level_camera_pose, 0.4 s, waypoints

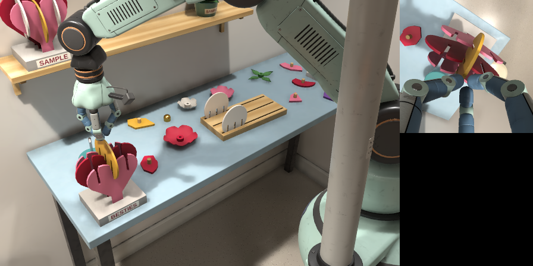R -232 553 754, 1 100 0, -78 1 -63, 6, tips 0 -12 145, 9 5 144, -9 5 145. Base. Camera 1545, 0 59 81, 100 -1 0
R442638438501600500422501437006t500500500i500500500m500500500 B500500500

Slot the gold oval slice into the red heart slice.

R443645438501600500422501437023t500492501i508505502m491504502
